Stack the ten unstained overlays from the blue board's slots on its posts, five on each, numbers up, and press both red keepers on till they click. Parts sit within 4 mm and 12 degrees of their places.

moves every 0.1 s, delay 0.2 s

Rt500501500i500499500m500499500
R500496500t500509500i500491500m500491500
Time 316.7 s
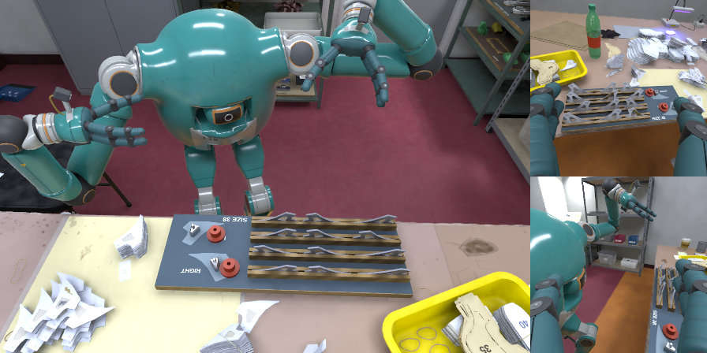C548 R428607395595507531531494405126t500425646i512574647m488574647e365673402 L534592395478549416403492521126t500575645i512426647m488426647e599614460

R500491500t500512500i500488500m500488500
R500491500t500511500i500489500m500489500
R500495500t500508499i500490499m500490499
Rt500507500i500489500m500489500
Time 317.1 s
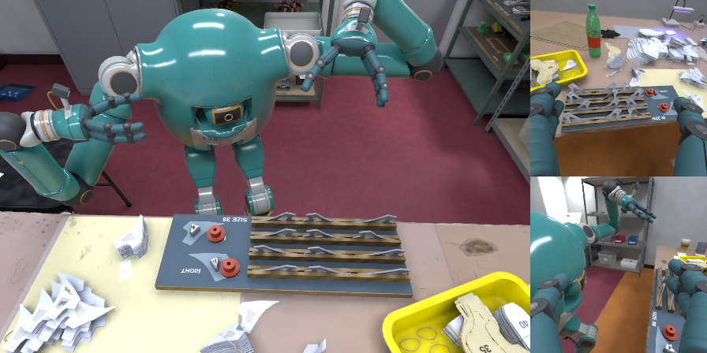C548 R428605395595507531531494405111t500435646i512564647m488564647e365671401 L534592395478549416403492521126t500575645i512426647m488426647e599614460

Rt500506500i500489500m500489500
Rt500506500i500488500m500488500
R500499500t500507500i500489500m500489500 L500499500
R500496501t500508500i500489500m500489500e490493505 L500495501e500495502
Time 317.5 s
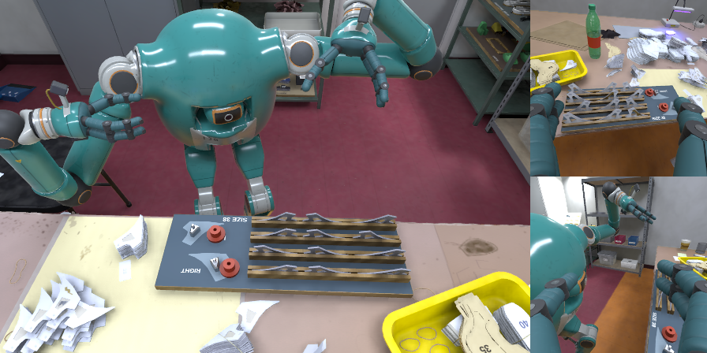C548 R428604395595507531531494405091t500443646i512551647m488551647e364670400 L534592395478549416403492521126t500575645i512426647m488426647e599614460

R500489501t500508500i500488500m500488500e482483510 L500488501e500488505
R500482501499500500500t500509500i500488500m500488500e480475512 L499482501499500500500e500481506
R500477500t500509500i500488500m500488500e483470510 L499477501e499476507
R500473500t500509500i500489500m500489500e485467507 L500473501e499471508
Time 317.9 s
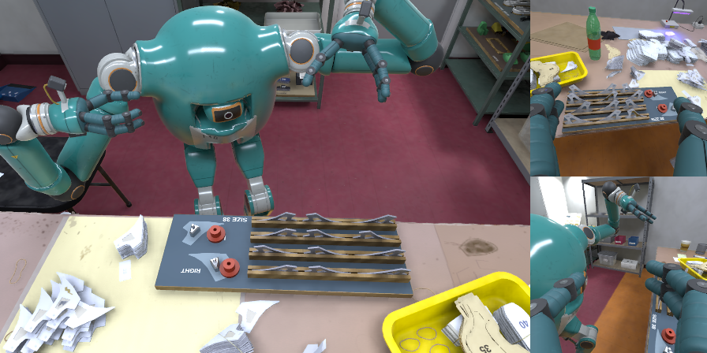C548 R428601396595507531531494405069t500452646i512538647m488538647e360667401 L534588395478549416403492521126t500575645i512426647m488426647e599611461

R500472501t500510500i500495500m500495500e487467505 L500471501e499469508
R499476501t500512500i500495500m500495500e492473506 L500476501e499475506
R499479500499500500500t500512500e495476507 L500479501499500500500e499479506
R500477500t500504499i500495499m500495499e495474507 L500477501e499477507
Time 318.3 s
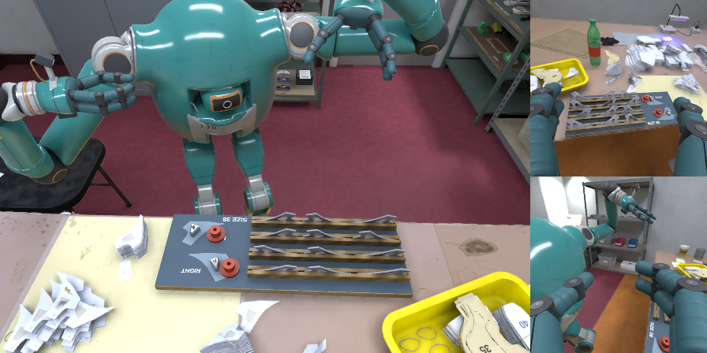C548 R428589396595507531532493405047t500463646i512527647m488527647e354652404 L534576396478548415403492521126t500575645i512426647m488426647e599599464

R500477501t500510497i500491497m500491497e495473508 L500476501e498475507
R500478501t500516495i500486496m500486496e496475509 L499478501e498476508
R500478500t500502501i500503501m500503501e497474509 L499478501e498476509
R500478500i500507502m500507502e497474510 L500478501499500499500e498476510
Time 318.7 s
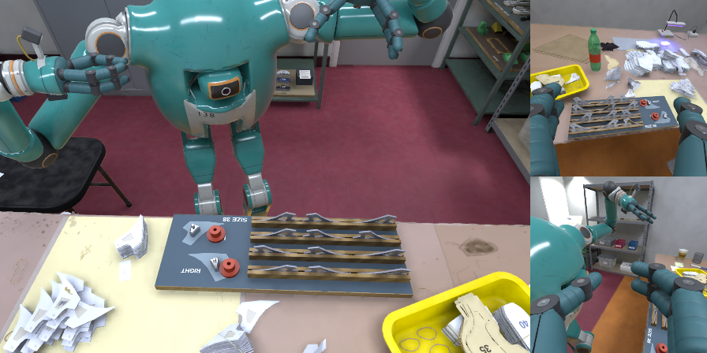C548 R428579397595507531532492405029t500474644i512520645m488520645e351641407 L534566396478547415403492521126t500575645i512426647m488426647e599589467

R500478501e497473511 L500478500e497476512
R500480500500501500500e497474512 L500480500500500500500e497476513
R500483499t500499500e497475512 L500482499501500501500e496476515
R500489497501500500500e498479514 L501490498e496481515
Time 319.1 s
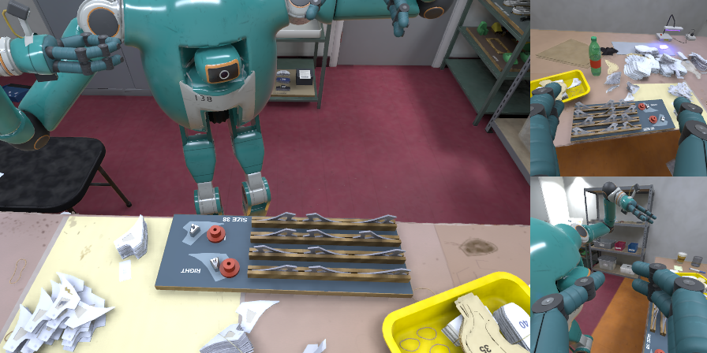C548 R428569397595507531532492405032t500475646i512524646m488524646e350629411 L533556397478547414403493521126t500575645i512426647m488426647e598578472

R501495497502500501500e498484512 L501497496502500500500e497487513
R501501496e498492507 L501503496502500500500e498493507
L501504497
hold
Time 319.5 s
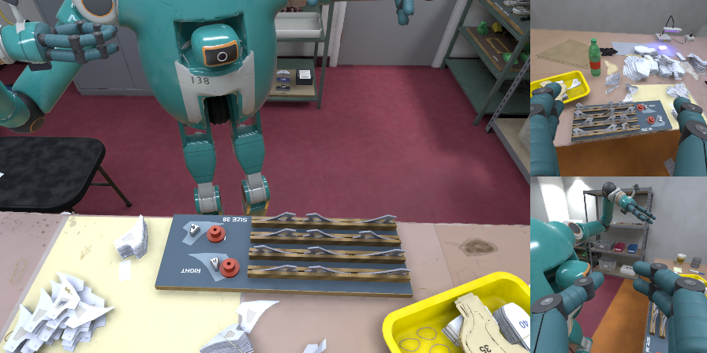C548 R428565396595507531532494405033t500474646i512525646m488525646e350620416 L534552396478549415403492521126t500575645i512426647m488426647e596570478

hold
hold
hold
B500503499
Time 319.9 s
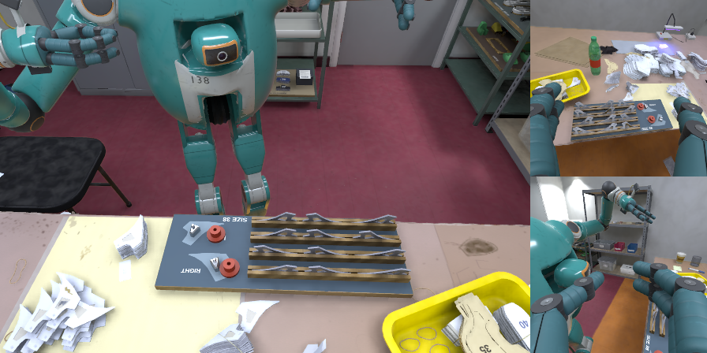C548 R428566395595507531531494405033t500474646i512525646m488525646e349620417 L534553395478549416403492521126t500575645i512426647m488426647e596570478

B501507496
R501499501500500500500 B502511494
B503515491
B504519489
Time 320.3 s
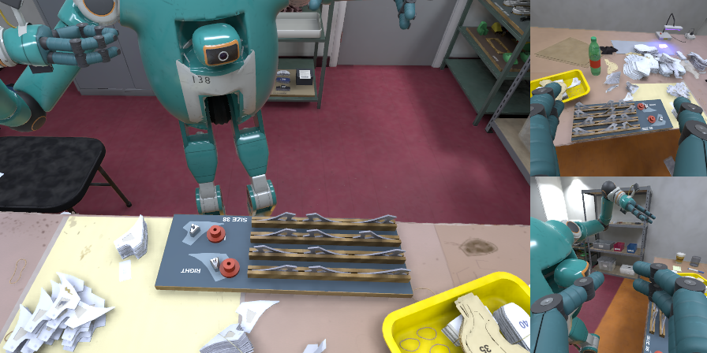C548 R429566396595507530531494405033t500474646i512525646m488525646e350619418 L535553395477549416403492522126t500575645i512426647m488426647e597569478

B505523487
B505526486
B506529484
B507531483
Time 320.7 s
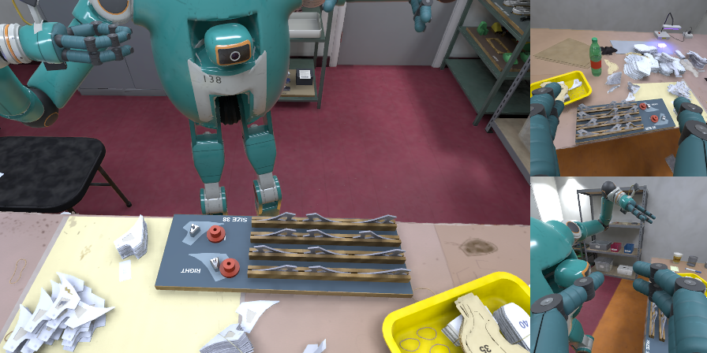C548 R435566397596507527527494404033t500474646i512525646m488525646e356620421 L541553392474549417404492525126t500575645i512426647m488426647e605569474

B507534481
B507536480
B507537479
B508537479
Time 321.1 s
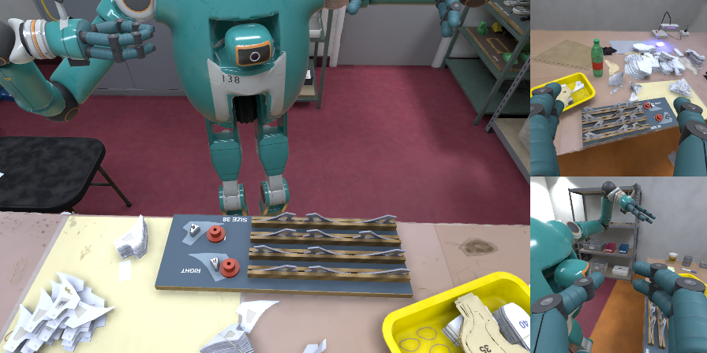C548 R445566399597507522522494403033t500474646i512525646m488525646e367620427 L550553388470549418405492530126t500575645i512426647m488426647e618569466

B508538479
B508538479
B508538479
B508537479
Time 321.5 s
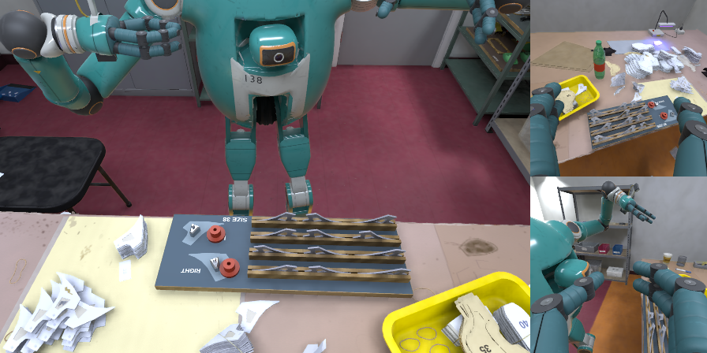C548 R456566400599507515516494401033t500474646i512525646m488525646e380619433 L561553383465549420407492536126t500575645i512426647m488426647e634569457

B507535480
B507533482
B506530483
B506528484
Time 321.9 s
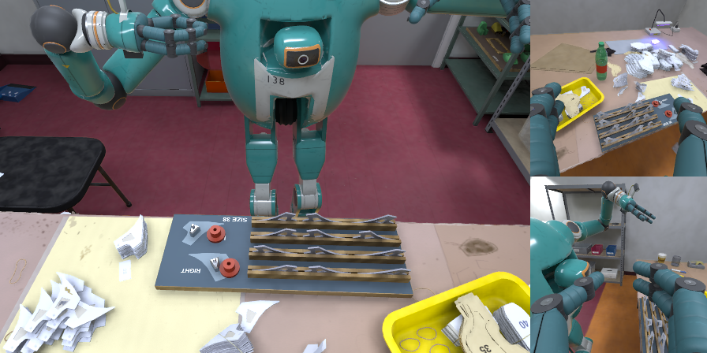C548 R468566400599507509510494401033t500474646i512525646m488525646e394619438 L571553377460549423410492542126t500575645i512426647m488426647e648569446

B505525486
B504522488
B503518490
B503514492
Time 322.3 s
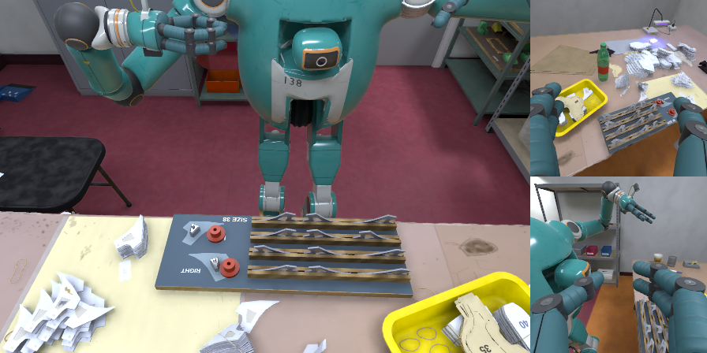C548 R476566400600507505505494400033t500474646i512525646m488525646e404619442 L578553372456549425412492546126t500575645i512426647m488426647e659569437

B502510495
B501506497
hold
hold
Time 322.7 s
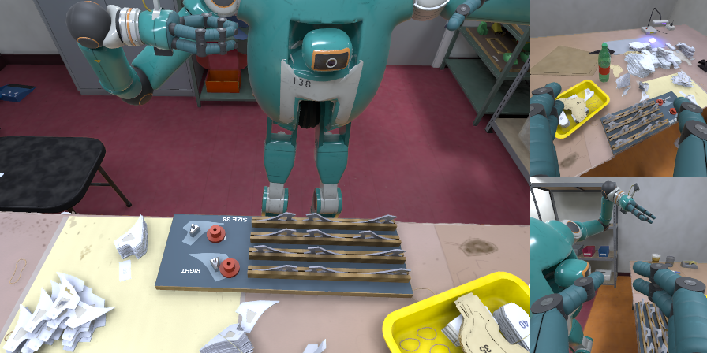C548 R480566400600507503503494400033t500474646i512525646m488525646e410619443 L582553370455549425413492548126t500575645i512426647m488426647e664569432

hold
hold
hold
hold
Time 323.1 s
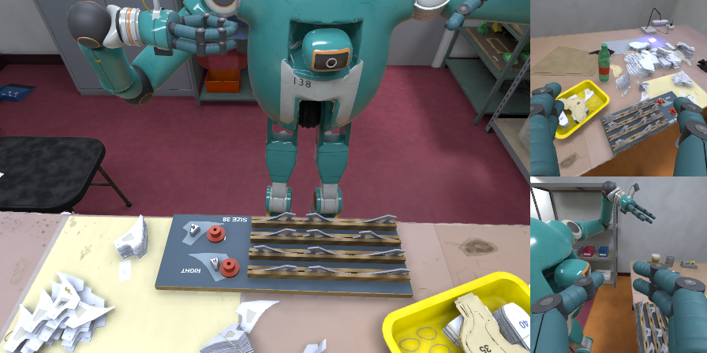C548 R480566400600507503503494400033t500474646i512525646m488525646e411619443 L581553370455549425413492548126t500575645i512426647m488426647e665569432

hold
R502504499502501501500
R504508497504502503500
R508514494507503506500
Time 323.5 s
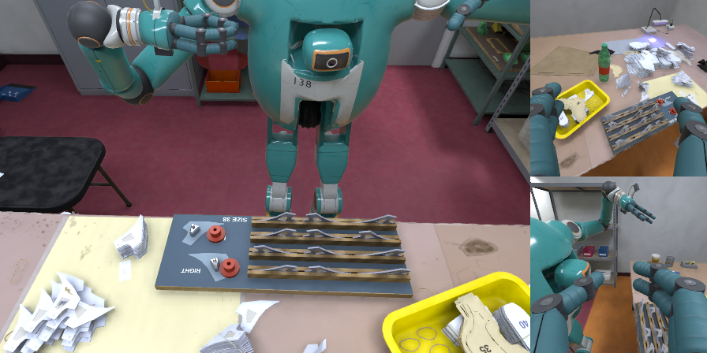C548 R480566400600507502503494400033t500474646i512525646m488525646e411619443 L581553370455549425413492548126t500575645i512426647m488426647e665569432

R512520492509504509500
R514525491511505511500
R515528490513506512500
R516529489513507513500
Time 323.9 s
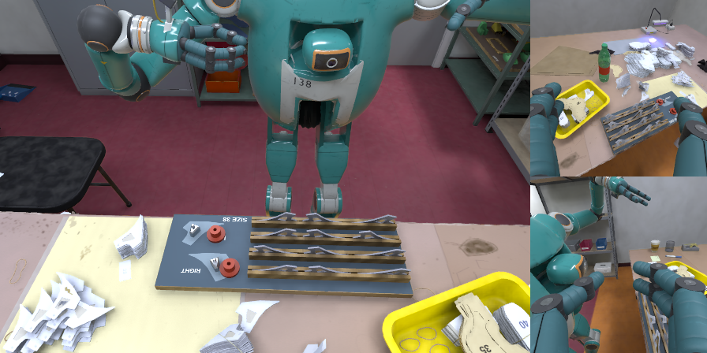C548 R484573397598517499498506400033t500474646i512525646m488525646e409618445 L582553370455549425413492548126t500575645i512426647m488426647e665569432

R516529490512507513500
R515529491512508512500
R515530491512509512500
R515530492511509513500
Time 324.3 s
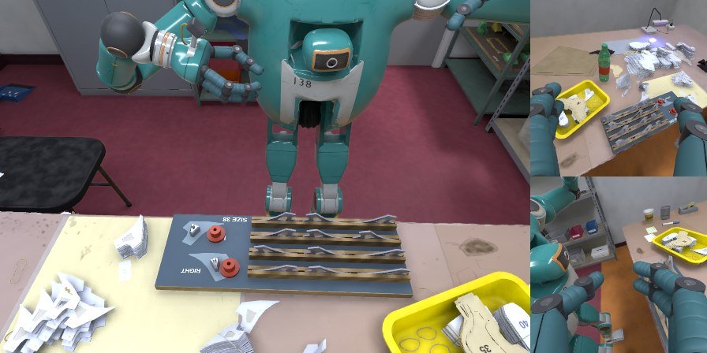C548 R491586393593536495486524404033t500474646i512525646m488525646e405612445 L582553370455549425413492548126t500575645i512426647m488426647e665569432

R515529493510510513500
R515528493510511513500e501488486
R515529493509511513500
R516529493508511512500
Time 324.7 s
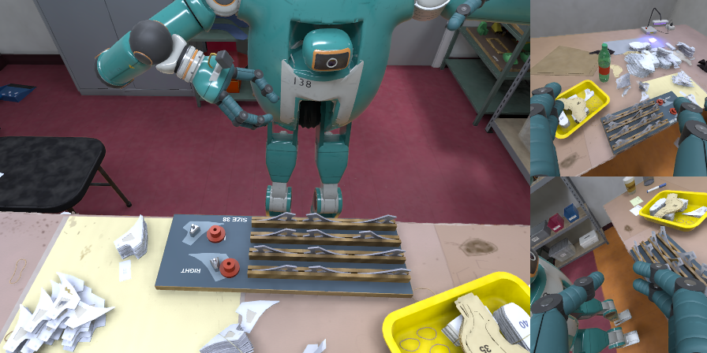C548 R497600389584554490467535412033t500474646i512525647m488525647e403606442 L581553370455549425413492548126t500575645i512426647m488426647e665569432

R516528494507512512500
R516528494506514512500
R515527494505515512500
R515526495503515512500
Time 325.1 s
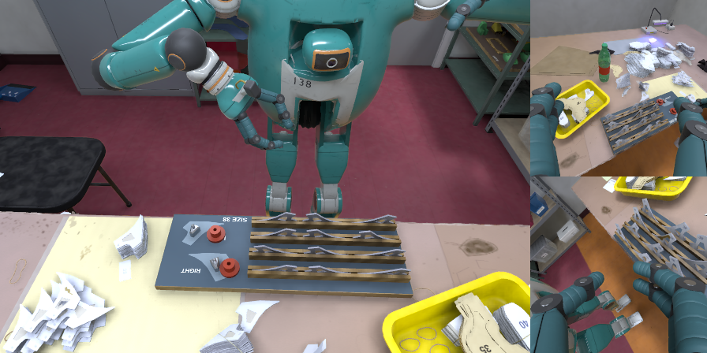C548 R504612386570570485446537424033t500474646i512525647m488525647e405602434 L581553370455549425413492548126t500575645i512426647m488426647e665569432

R516526495502516511500
R516525495501516509500
R517524496499517508500
R517522496497518507500
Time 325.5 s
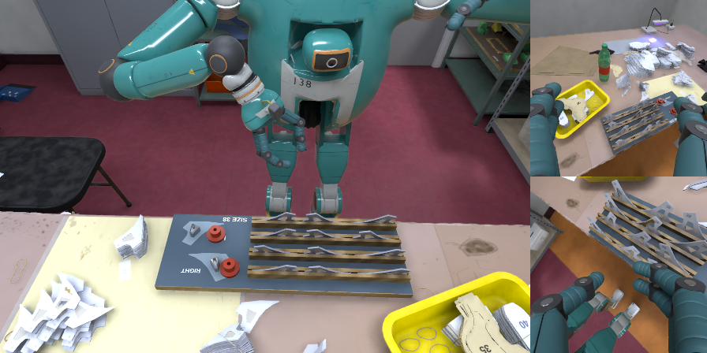C548 R511624384552581474425529441033t500474646i512525647m488525647e413603423 L582553370455549425413492548126t500575645i512426647m488426647e665569432

R517519496496518506500
R516517496494517504500
R516516496492517502500
R516515497492517500500e535532501
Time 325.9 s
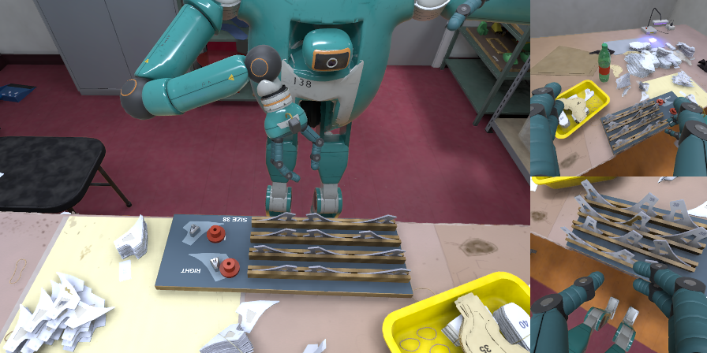C548 R518633382536584459410519461033t500474646i512525647m488525647e425609415 L582553370455549425413492548126t500575645i512426647m488426647e665569432

R515512497491517499500e538540510
R514510496491515498500e534537515
R512507495491513497500e527528515
R509505499493509498500e518518511
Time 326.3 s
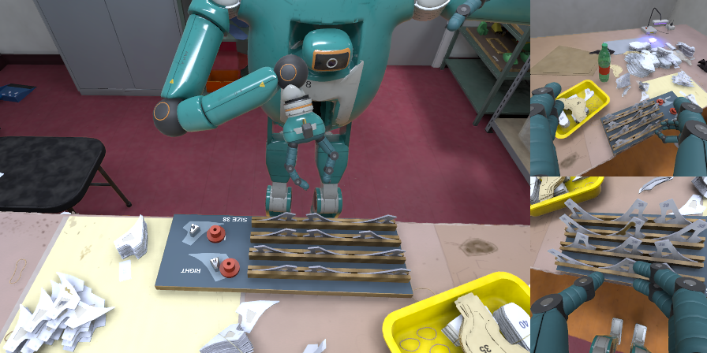C548 R524639380523578442403516482033t500474646i512525647m488525647e440622415 L582553370455549425413492548126t500575645i512426647m488426647e665569432

R505503504496505498500e510510506
R502501504498502499500
hold
hold
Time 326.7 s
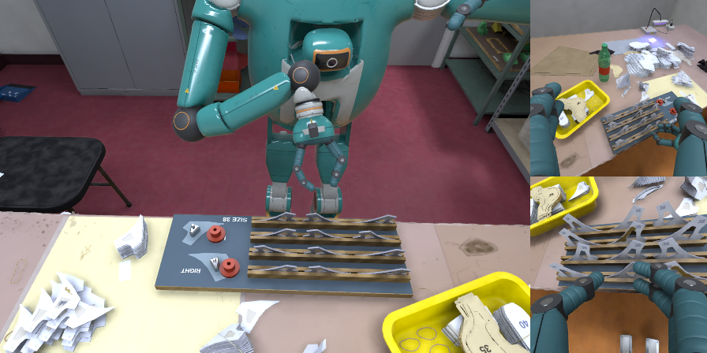C548 R527641380518572433402518493033t500474646i512525647m488525647e449631420 L581553370455549426413492548126t500575645i512426647m488426647e665569432

hold
R497501498501498501500e497501503
R493501495501495502500e492501506
R487503491502492504500e485499507
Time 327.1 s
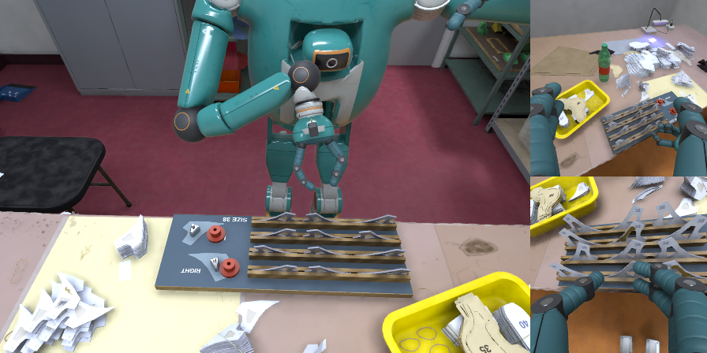C548 R527641380518572433402518492033t500474646i512525647m488525647e449631419 L582553370455549425413492548126t500575645i512426647m488426647e665569432

R482504487504488505500e476493504
R478504484505485507500e469484499
R476504482505484507500
R476504482505484507500
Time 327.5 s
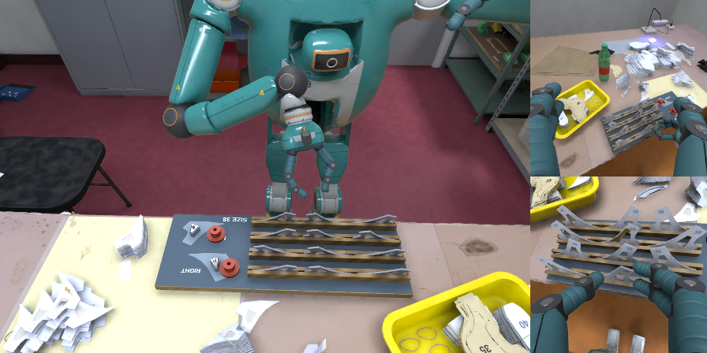C548 R521642376523576440403512479033t500474646i512525647m488525647e442630422 L582553370455549425413492548126t500575645i512426647m488426647e665569432

R476504482505483508500
R475503482505483508500
R475504482505483507500
R476504482505484507500
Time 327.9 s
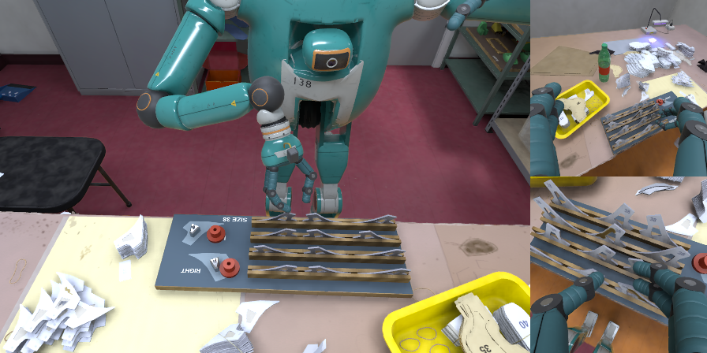C548 R511645368527583452410504456033t500474646i512525647m488525647e429621421 L581553370455549425413492548126t500575645i512426647m488426647e665569432

R476504482505484508500
R476504481505483508500
R476505482505483508500
R475505482505483508500
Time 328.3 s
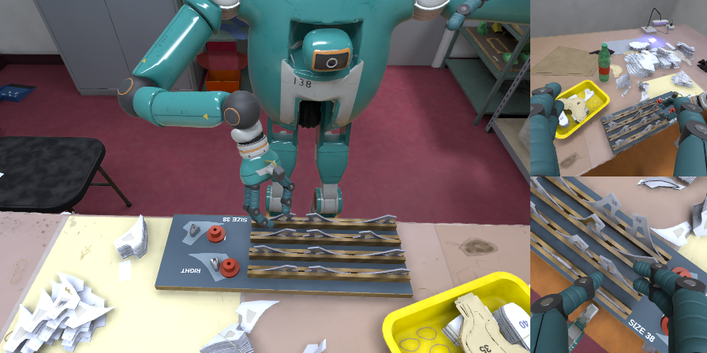C548 R500647361528590465424499435033t500474646i512525647m488525647e422611420 L581553370455549425413492548126t500575645i512426647m488426647e665569432

R476504482505483508500
R476504482505483508500
R476505482505483508500
R476505482504483508500
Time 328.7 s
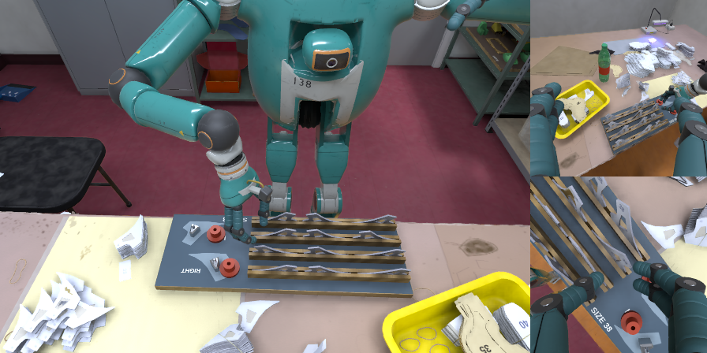C548 R490649353525595479443497418033t500474646i512525647m488525647e420604416 L581553370455549425413492548126t500575645i512426647m488426647e665569432

R477505483504484508500
R480508486504485508500
R484512488504486507500
R490516492504488506500
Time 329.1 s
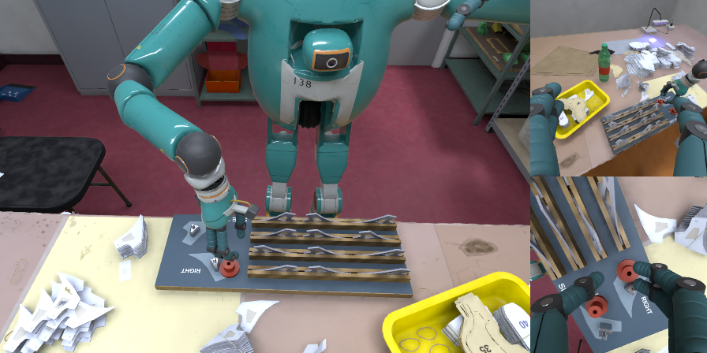C548 R479652346517598492466498406033t500474646i512525647m488525647e423599411 L581553370455549425413492548126t500575645i512426647m488426647e665569432

R495517495503491504500
R498514498501494503500
R500509499500497502500
R500504500
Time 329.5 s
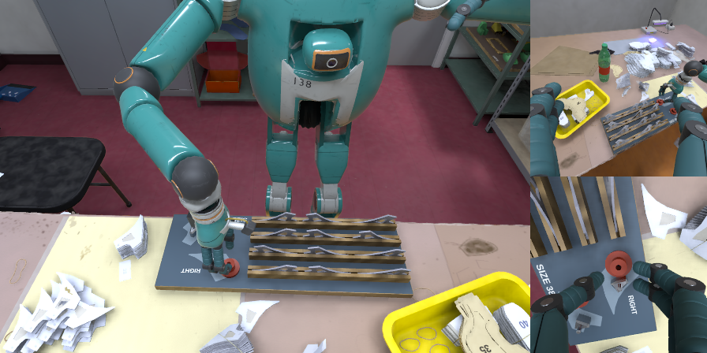C548 R475658344511599499481501402033t500474646i512525647m488525647e427598407 L582553370455549425413492548126t500575645i512426647m488426647e665569432

hold
hold
R502508501500499499500
R503515503501499499500
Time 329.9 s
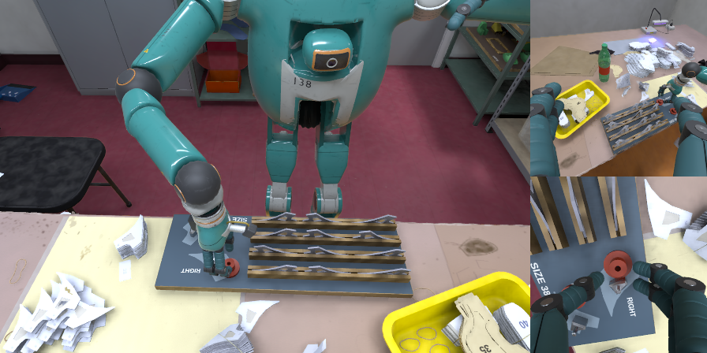C548 R475660344510600499483501401033t500474646i512525647m488525647e428599407 L582553370455549425413492548126t500575645i512426647m488426647e665569432

R502516503
R500512501
R499508500
R500505499e500499500
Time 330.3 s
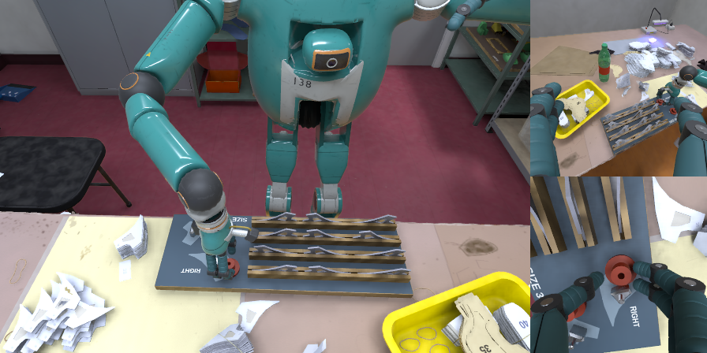C548 R476665344511599500484502401033t500474646i512525647m488525647e429601407 L582553370455549425413492548126t500575645i512426647m488426647e665569432

hold
R500501500
hold
hold
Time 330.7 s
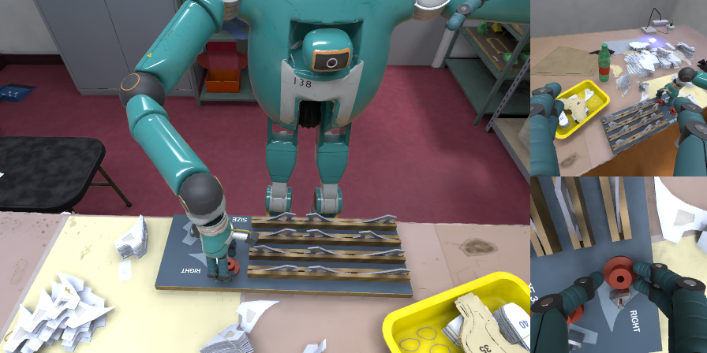C548 R476667344511599500484502401033t500474646i512525647m488525647e430602407 L582553370455549425413492548126t500575645i512426647m488426647e665569432

R500499500t500505500i500496500m500496500
R500499500500499499500t500512500i500488500m500488500
Rt500512500
Rt500505500i500495500m500495500
Rt500506497i500496498m500496498
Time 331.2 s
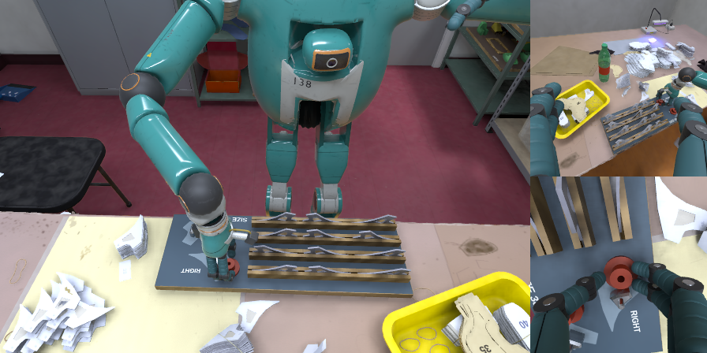C548 R476667344512599500485502401021t500481646i512519647m488519647e429602408 L582553370455549425413492548126t500575645i512426647m488426647e665569432

Rt500514493i500491496m500491496
Rt500521489i500485493m500485493
hold
R500499500t500520491i500484494m500484494
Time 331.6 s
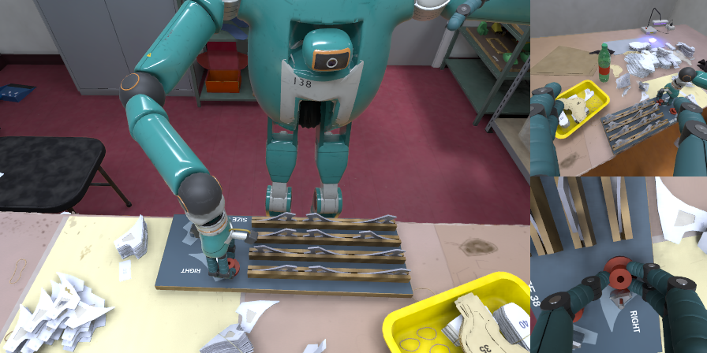C548 R476667344512599500485502401017t500483645i512517647m488517647e429602408 L582553370455549425413492548126t500575645i512426647m488426647e665569432

R500496500
R500491500m500483494
R500484500
R500479502
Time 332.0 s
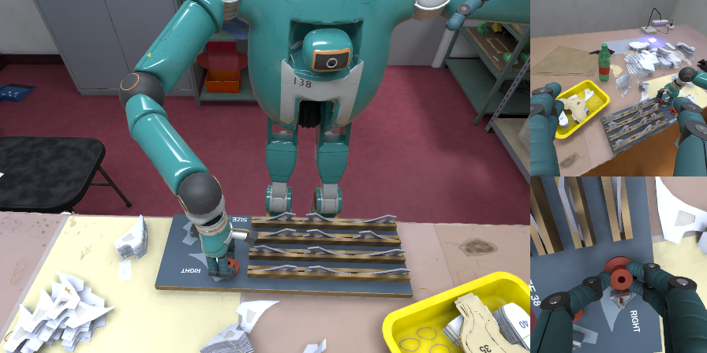C548 R476667344512599500485502401015t500484644i512517646m488517646e429602408 L581553370455549425413492548126t500575645i512426647m488426647e665569432

R501480508
R503484516
R503491525499500499500
R504498530
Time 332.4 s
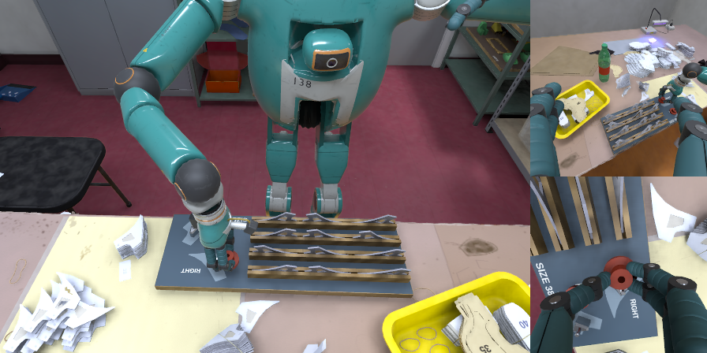C548 R476659346511599500485502401015t500484645i512517646m488517646e427599408 L582553370455549425413492548126t500575645i512426647m488426647e665569432

R503507526
R503512518500501500500
R501516509
R500517502500500500500
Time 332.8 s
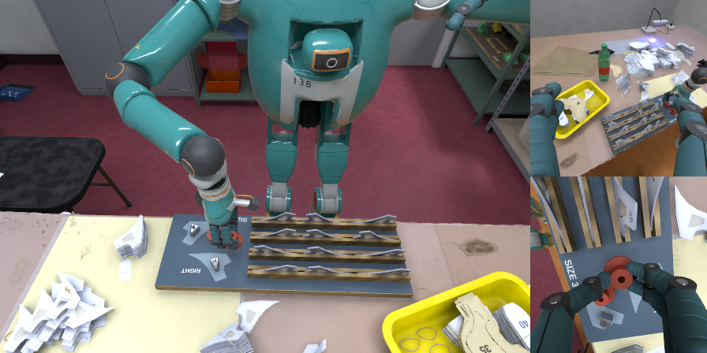C548 R478657357512599499485500401015t500484645i512517646m488517646e420600414 L581553370455549425413492548126t500575645i512426647m488426647e665569432

R500515500
R500509500
R500504500
hold
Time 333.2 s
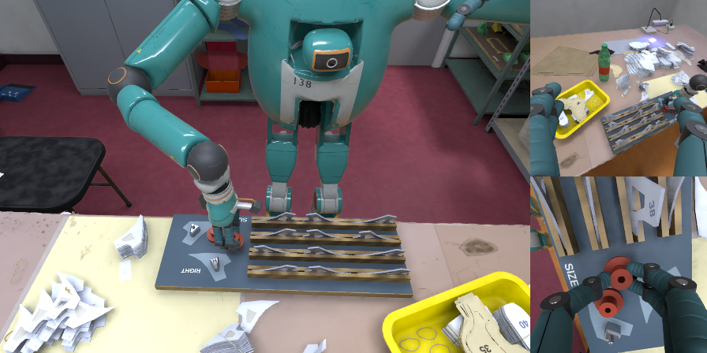C548 R478664359512599499484501401015t500484645i512517646m488517646e420603415 L581553370455549425413492548126t500575645i512426647m488426647e665569432

hold
hold
R501503501498500501500
R501505502496500501500
R501505502497500501500
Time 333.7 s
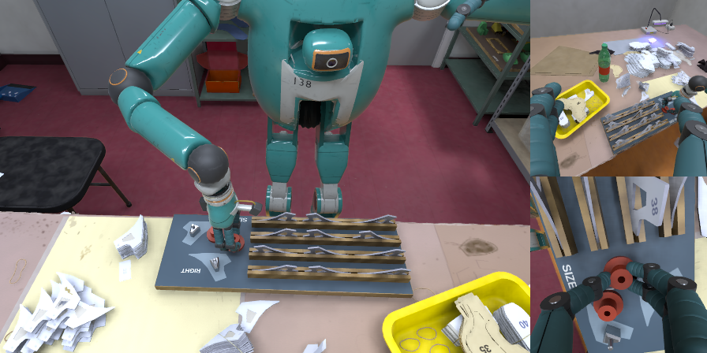C548 R478665359512599499484500401015t500484645i512517646m488517646e420604416 L581553370455549425413492548126t500575645i512426647m488426647e665569432

R501504501
hold
hold
hold
